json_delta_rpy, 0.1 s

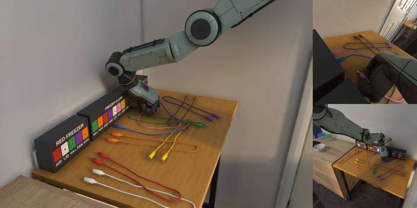R 665 -64 -1, 25 -17 -95, -85 -51 -13, 2, tips 23 40 129, 25 70 131, 8 52 89, -13 49 79. Camera 131 798 494, 44 -80 -41, -88 -48 0

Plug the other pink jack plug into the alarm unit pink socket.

{"arm": {"grip": 0.01, "thumb": {"thumb_x": 0.0, "thumb_y": 4.1, "thumb_z": -2.0}, "index": {"index_x": 1.2, "index_y": -3.2, "index_z": -1.9}, "middle": {"middle_x": 0.0, "middle_y": 0.0, "middle_z": -1.1}}}
